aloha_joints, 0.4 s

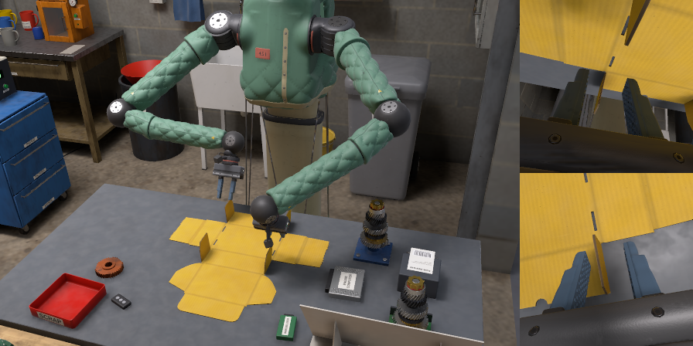R joints 53 42 -94 129 15 -87 93, 571 -78 920, 58 0 -82, -1 -100 0, 36. L joints 77 34 -104 81 107 -90 45, 744 180 924, -55 0 -83, 0 -100 0, 36. Torso joints 863. Base. Camera 2141 638 2032, -81 -29 -51, -32 95 -4
[1.343, 0.587, -1.808, 1.415, 1.864, -1.577, 0.791, 0.33, 0.927, 0.727, -1.642, 2.254, 0.257, -1.515, 1.617, 0.33, 0.863, 0.000, 0.000, 0.000]

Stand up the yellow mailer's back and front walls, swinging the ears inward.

[1.293, 0.425, -1.794, 1.079, 1.935, -1.727, 0.640, 0.33, 0.881, 0.705, -1.727, 2.247, -0.159, -1.559, 1.699, 0.33, 0.862, 0.000, 0.000, 0.000]
